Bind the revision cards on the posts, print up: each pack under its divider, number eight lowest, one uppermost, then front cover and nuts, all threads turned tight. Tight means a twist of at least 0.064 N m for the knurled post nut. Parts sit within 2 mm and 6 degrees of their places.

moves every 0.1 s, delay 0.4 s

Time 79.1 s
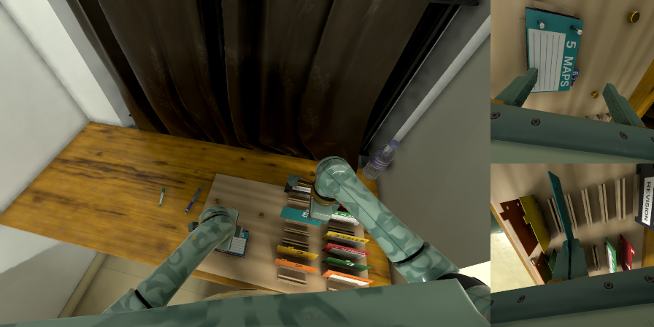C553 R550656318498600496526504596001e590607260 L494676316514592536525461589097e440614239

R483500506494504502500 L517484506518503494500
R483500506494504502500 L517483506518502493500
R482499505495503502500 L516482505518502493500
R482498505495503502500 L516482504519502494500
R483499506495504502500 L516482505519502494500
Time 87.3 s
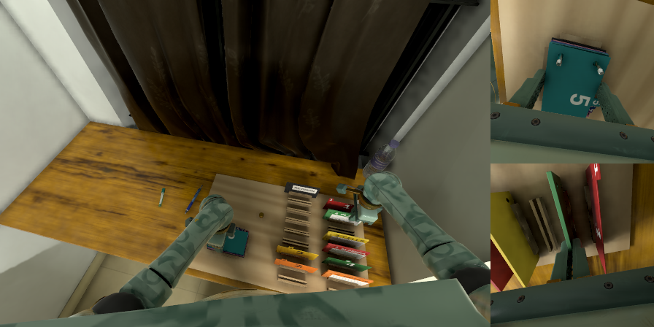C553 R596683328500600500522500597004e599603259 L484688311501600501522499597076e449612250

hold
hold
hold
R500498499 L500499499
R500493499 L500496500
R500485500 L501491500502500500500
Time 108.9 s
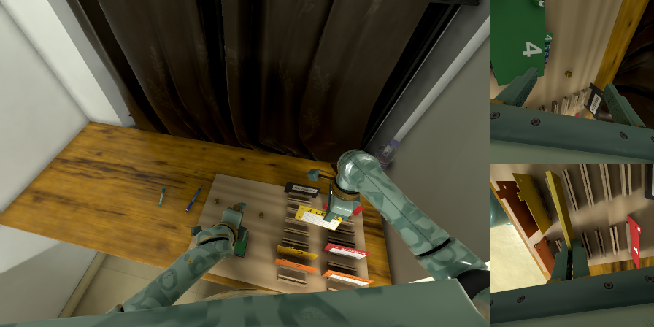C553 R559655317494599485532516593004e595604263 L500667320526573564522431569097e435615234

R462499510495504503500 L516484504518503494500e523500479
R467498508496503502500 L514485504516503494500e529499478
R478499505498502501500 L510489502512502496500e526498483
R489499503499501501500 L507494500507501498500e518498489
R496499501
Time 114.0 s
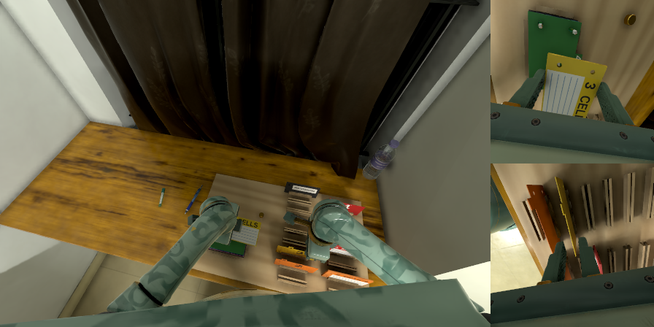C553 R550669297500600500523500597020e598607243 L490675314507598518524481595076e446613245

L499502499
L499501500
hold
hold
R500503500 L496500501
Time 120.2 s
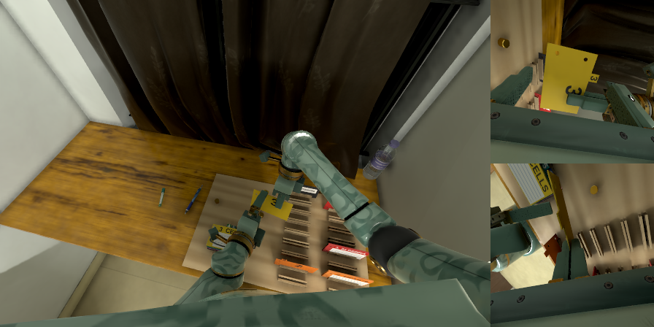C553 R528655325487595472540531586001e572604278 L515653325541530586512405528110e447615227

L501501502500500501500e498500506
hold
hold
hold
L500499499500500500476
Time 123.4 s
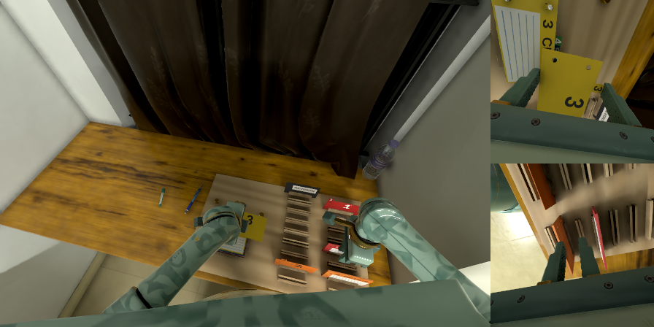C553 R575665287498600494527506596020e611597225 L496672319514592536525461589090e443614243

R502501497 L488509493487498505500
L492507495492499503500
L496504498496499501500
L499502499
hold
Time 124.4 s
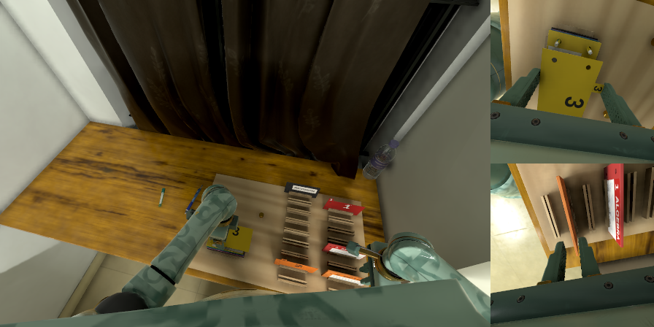C553 R585670278500600500523500597020e615590217 L487679313501600500522500598090e450611251

R500525501 L494503501
R500522501 L497507500
R500515500 L499511500
R500507499 L500514500
L501511500
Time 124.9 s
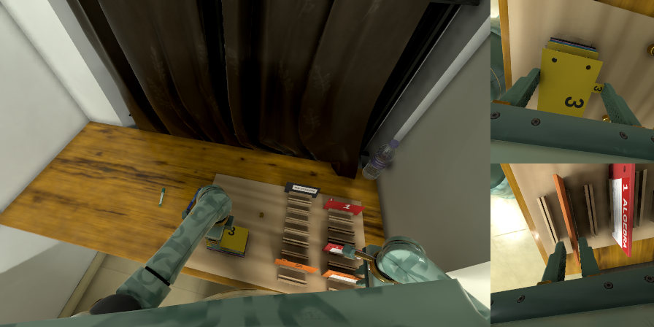C553 R585679279500600500523500597020e611595218 L482679313500600501523499597090e447612250

R500500500 L500507500
hold
hold
R500500500500500500480
hold
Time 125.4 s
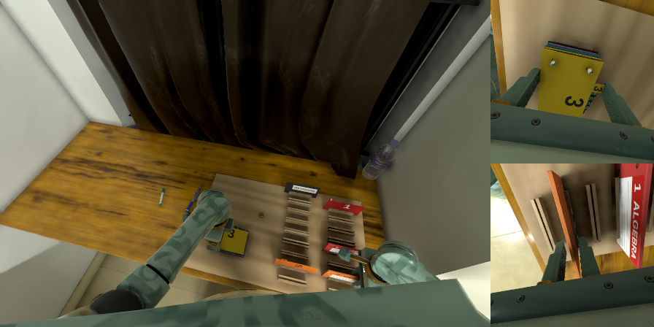C553 R585683279500600500523500597020e610596218 L482685313501600501523499597090e447611252

hold
hold
hold
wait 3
L500500500500500500517
hold
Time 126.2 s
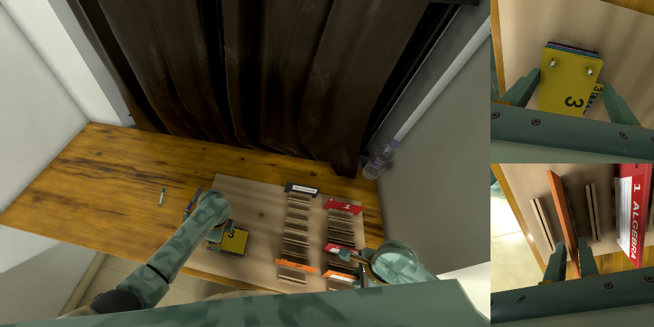C553 R585683279500600500523500597004e610596218 L482685313501600501523499597090e447611252

hold
hold
R500498500 L500499500
R500493500 L501496500501500500500
R500485500 L502492500502500499500
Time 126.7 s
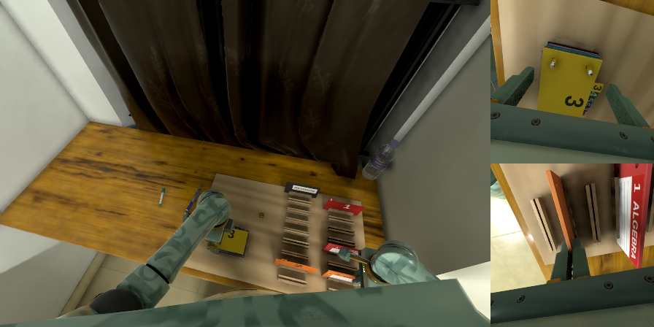C553 R585683279500600500523500597004e610596218 L482685313501600501523499597107e447611252

R500472500 L504486502506501498500
R499460500e512486494 L508482505510502497500
R498453500 L512483506514502495500
R496454503499501500500 L513486507517502494490
R489464512498501500500 L514488507518503494500
R479475523497502501500 L514488508518503494500
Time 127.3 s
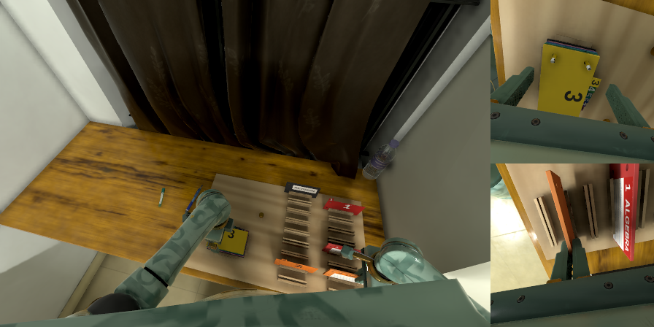C553 R585674279500600500523500597004e614592217 L484681314503600507523492597107e445612248

R470487532496503501500 L514487508518503493500
R464495538496503502500e475531546 L514487507518503493500
R462499540496503502500e469529548 L514486507518503494500
R462499540496503502500e467523549 L514486506518503494500
R462499540496503502500e466517549 L515485507518503493500
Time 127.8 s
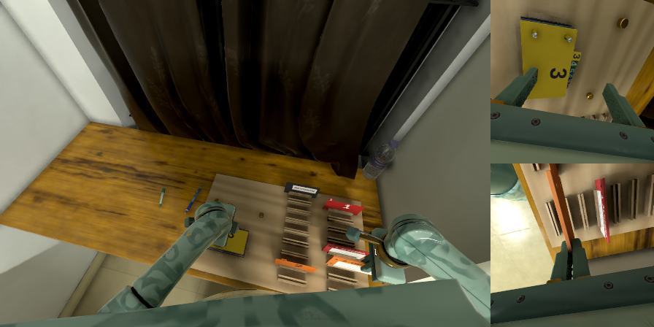C553 R579656286499600497525503597004e615594228 L491674318514592537525461588097e438614240

R462499540496503502500e465513548 L514486507518503493500
R462499539496503502500e463508546 L514485506518503494500
R461499537495504502500e462503543 L514485506518502494500
R459498531494504503500e461499539 L514485505518502493500
R458498524494505503500e462497534 L514484505518503493500
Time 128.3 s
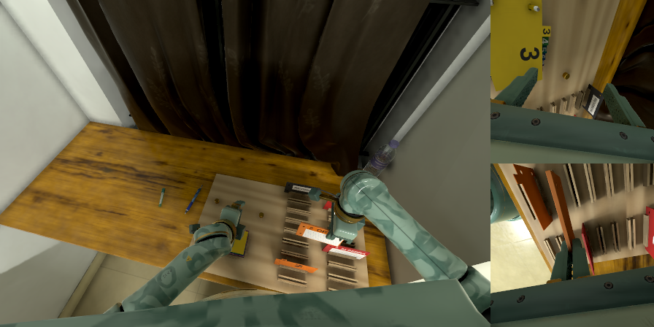C553 R558655307496599488530512595004e597605254 L499666322526572564523431569097e434615234

R460499516493506503500e467497527 L513484505517503494500
R465499508493505503500e472496520 L512485504516502495500
R477499504495504502500 L508490502512502496500
R489499501 L505495500507501498500
R496500500 L502497500
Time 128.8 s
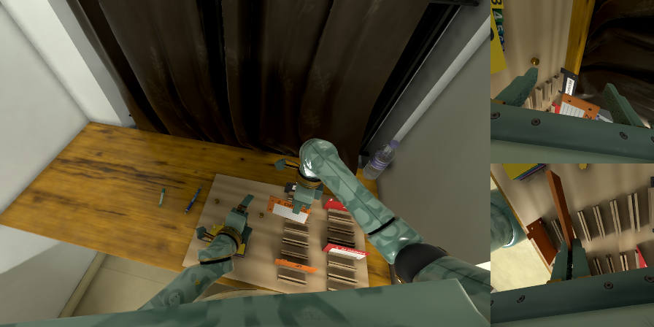C553 R537655323491597477537524590004e577605275 L506658325537544582516410541097e439615227

R499500500500500501500
hold
L500500500
hold
hold
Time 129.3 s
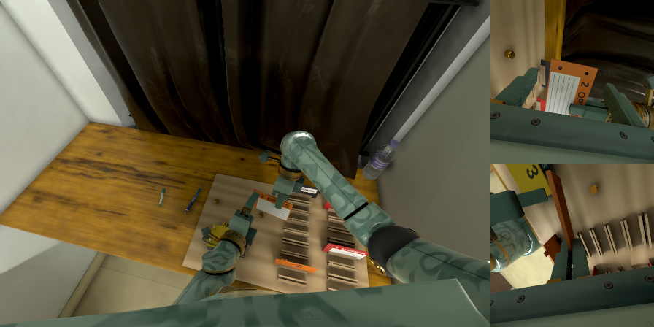C553 R528655325487595472540531586004e572604278 L509654326540530586512405528097e448615221

hold
Le494501504
Le487502508
Le484502512
L500500501e485501513
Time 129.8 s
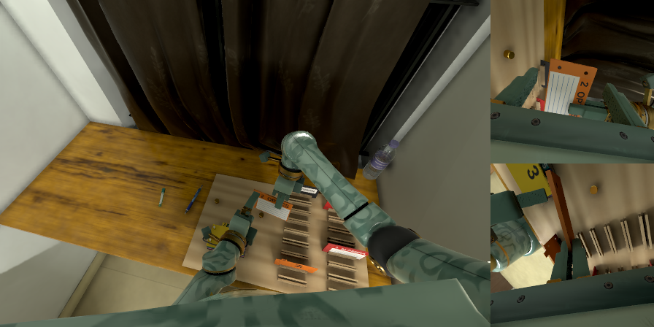C553 R528655325487595472540531586004e572604278 L509654326540530587512405528097e448615221

L502501505e492500514
L505503509
L508505513
L508506515
L505504511
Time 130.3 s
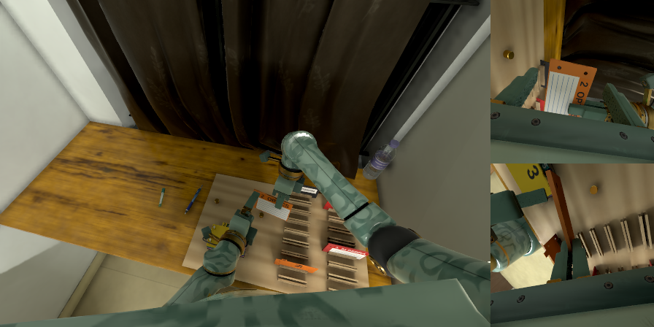C553 R528655325487595472540531586004e572604278 L509654326540530587512405528097e442615227

L502501505
hold
L500500500
L500500500500501500476
hold
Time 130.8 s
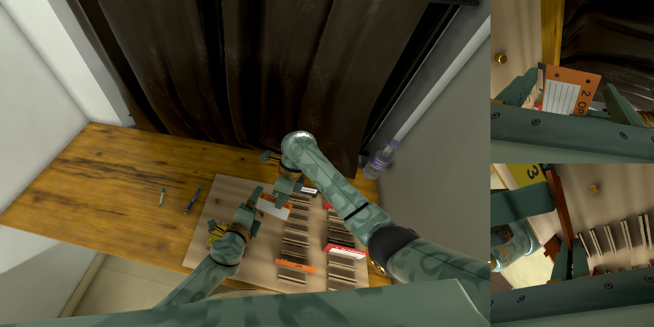C553 R528655325487595472540531586004e572604278 L513657332540530587513405528097e447615232

hold
hold
R500499500500500500516
hold
hold
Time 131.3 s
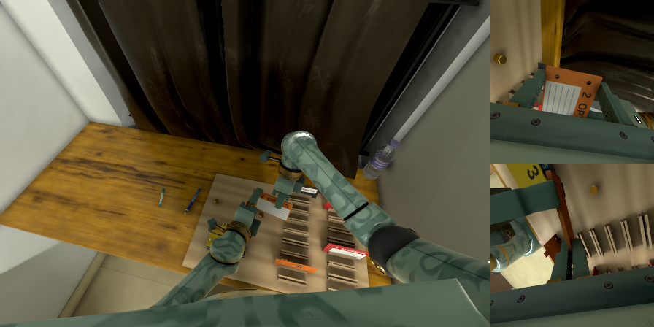C553 R528655325487595472540531586004e572604278 L513657333541530586513405528076e446615233

R500500499
R501498499 L499500499499499500500
R504492500 L497501499497499500500
R508487500 L494503497494499502500
R511485495502499499500 L490507495489498504500
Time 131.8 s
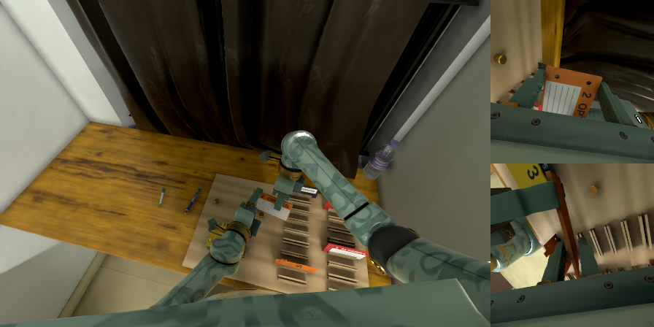C553 R528655325487595472540531586020e572604278 L513657333541530586513405528076e446615233

R515490487503498498500 L487511492485498505500
R516504474505496498500 L485512490483498506500
R517517463508494498500e518515457 L484512489482498506500
R517524457509493497500e517516447 L484512489481497506500
R517526456509494496500e519511446 L484512489481497506500
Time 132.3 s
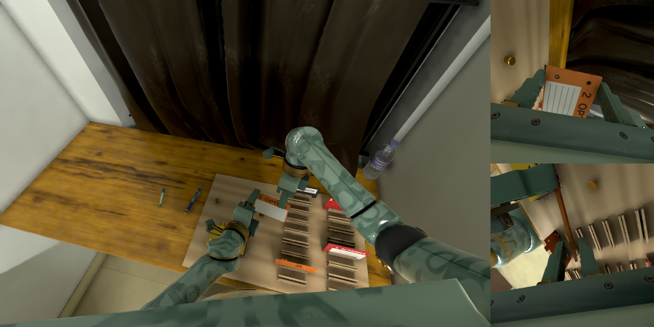C553 R532650324488596474539529587020e579604276 L509659331537542583515409539076e439615236

R518526456509494496500e522504448 L484511490481497506500
R517525458509493497500 L483510490482497506500
R515522462509494497500 L483510489482497506500
R512518469507495498500 L484511488482497506500
R507511481504497499500 L484510489482497506500
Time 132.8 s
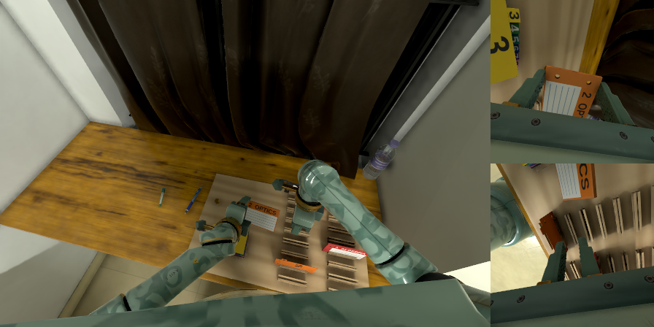C553 R541660304495599488531513594020e589610250 L501666326527571565523429567076e433614242

R503505492 L483509489482497506500
L483509489481497506500
L483509489482497506500
L484509488482497506500
L484508489483497506500
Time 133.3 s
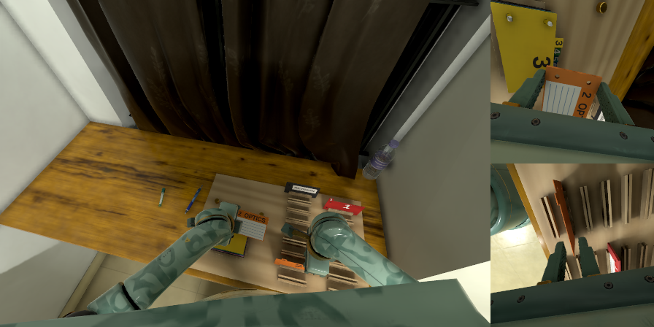C553 R547669288499600500523500597020e598607236 L492671320515591539525458587076e435613245

L487508491486497505500
R500500500 L490508493489498504500
L495505496494499502500
L498503498
L499501499
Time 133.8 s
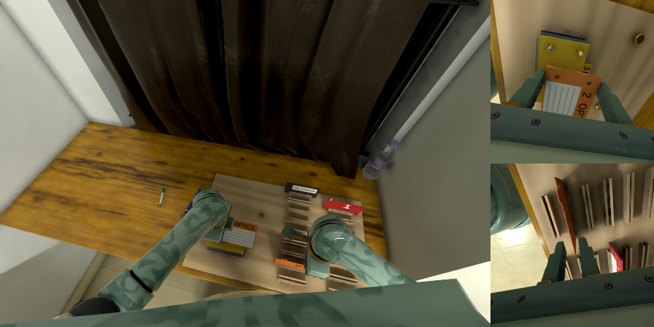C553 R548669288499600500523500597020e598607236 L483676314504600508523491597076e440612250

hold
hold
R500503500 L496500501500500501500
R500508499501500499500 L492501501
R500517499 L490501502
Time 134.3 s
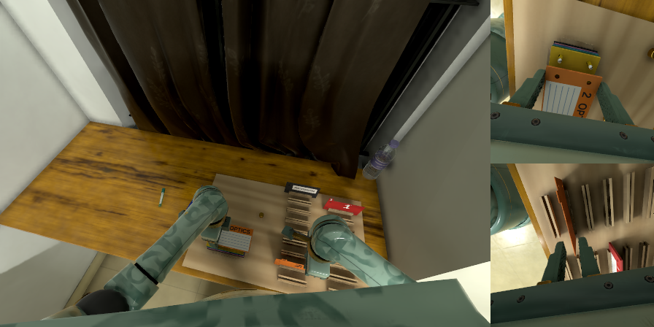C553 R548670288499600500523500597020e598607236 L481678312501600501522499598076e441612251

R499524499 L490501502
R499525499 L494503501
R500523499 L498505500500500501500
R500515500 L500508500
R500507500 L500510500
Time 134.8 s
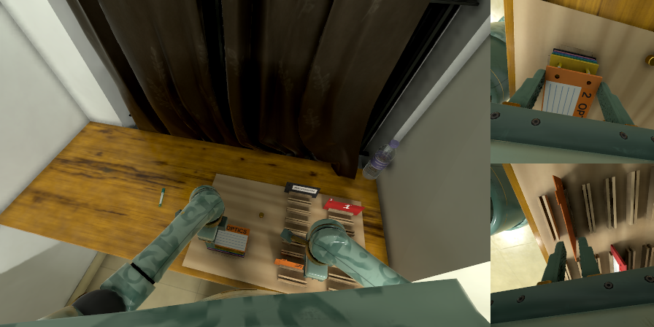C553 R548676287500600500523500597020e597607236 L477679313500600501522499598076e439612252

L500510500
L500508500
L500505500
hold
hold
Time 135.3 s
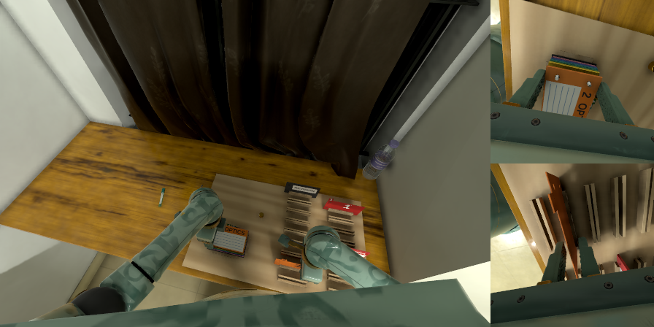C553 R547684287500600500523500597020e595608237 L477684313499600500522500598076e439611253

R500500500500500500480
L500500499
hold
hold
hold
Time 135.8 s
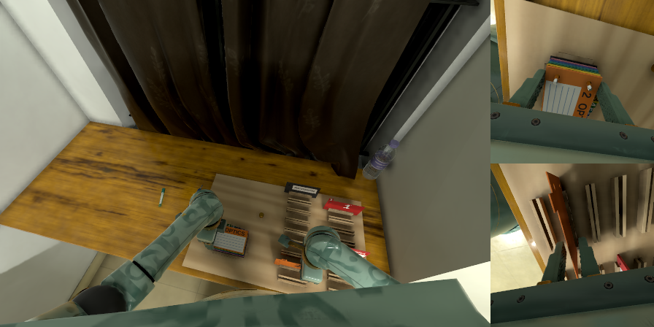C553 R547684287500600500523500597003e596608237 L477685313500600501522499598076e440611253

L500500500
L500500500500500500516
hold
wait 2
R500499500 L500499500
R500493500 L501496500501500500500
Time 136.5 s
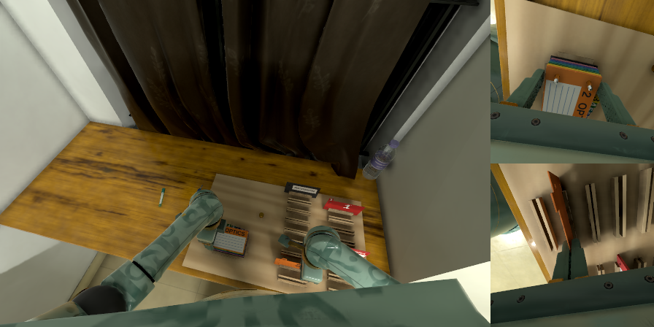C553 R547684287500600500523499597001e595608237 L477685313500600501522500598092e440611253

R500485500 L502491501502500499500
R500472499 L506486502506501498500
R500460500 L510483504510502496500
R500454501 L514483506514502495500
R500454504499500500500e499501501 L517485507517503494518
R499463512498501500500e493504510 L518487507518503494500
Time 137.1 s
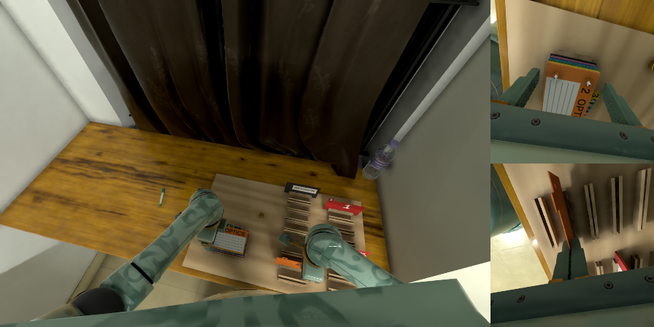C553 R547677287500600501523499597001e597607236 L478682313501600505523495597092e438612251

R497475521496502501500e489506521 L518487508518503494500
R496487531495503501500e485506530 L517486508518503493500
R496496536495503502500e483504534 L518486508518503493500
R495499538494504502500e483502536 L518486507518503494500
R495499538494504502500e483500537 L518485507518503494500
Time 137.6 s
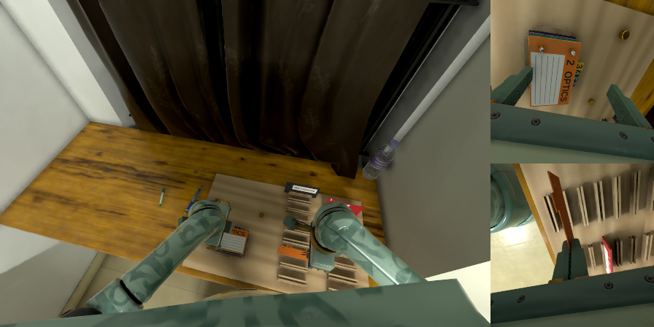C553 R547656292499600498524502597001e596608240 L487674317512593534525464590110e433613244

R495499538495504502500e483498536 L518485506518502493500
R494499537495504502500e483496534 L518485506518502493500
R491498531495504502500e482495532 L517484506518503493500
R486498525495504502500e480495528 L517484506518503494500
R478499516494504502500 L517484506518502494500
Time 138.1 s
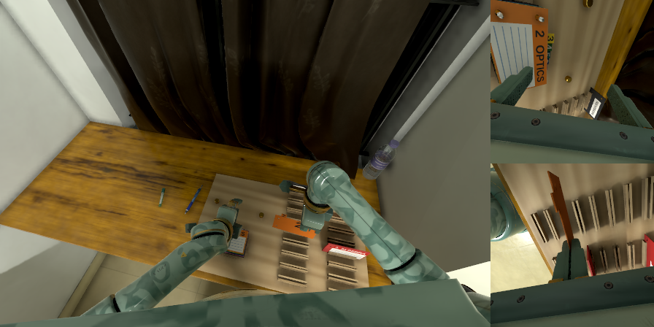C553 R544655312495599487531514594001e587609259 L496666321525575561523434572110e430614238

R473499509494505502500 L517484505518502494500
R474499505495504502500 L517484505517503494500
R478499503495504502500 L515485504516503494500e522501482
R485499502497503502500 L511489502512502496500
R493499501499501501500 L506494500507501498500
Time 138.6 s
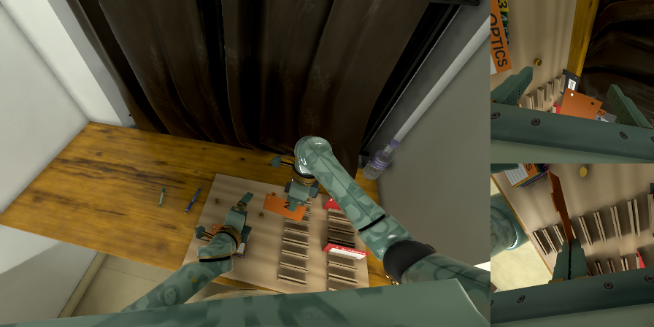C553 R535655324490597476537526589001e576606273 L506657324535548581517412545110e435615232

R498500500 L502497500
hold
L500499501
hold
hold
